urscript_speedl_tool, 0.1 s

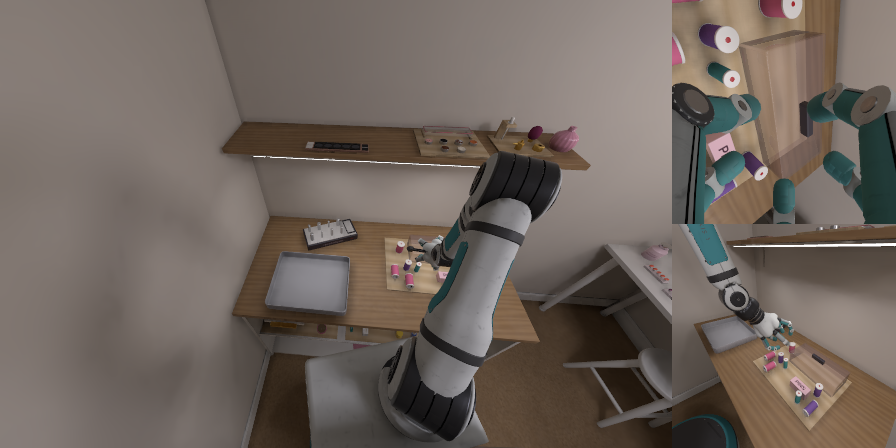R 402 804 588, 18 76 62, 88 -41 24, 64, tips 0 -40 147, 38 -12 146, 23 32 146, -23 32 146, -38 -12 146. Base. Camera 1822, 0 73 68, 100 0 0

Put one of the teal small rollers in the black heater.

speedl(in_tool([0.022, -0.007, 0.078, 0.09, 0.48, 0.52]), a=5)
rq_move(151)
set_thumb([0.000, 0.000, 0.000])
set_index([0.000, 0.000, 0.000])
set_middle([0.000, 0.000, 0.000])
set_ring([0.000, 0.000, 0.000])
set_little([0.000, 0.000, 0.000])
set_base([0.000, 0.000, 0.00])
